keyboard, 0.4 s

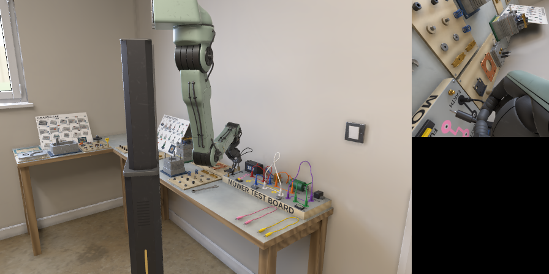R 186 543 1630, 51 85 13, -46 15 87, 0, tips 23 48 128, 25 63 131, 9 54 76, -14 52 67. Base. Camera 671, 0 23 97, 100 0 0

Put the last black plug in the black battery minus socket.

> d25 f1 w63 i11 e8 l14
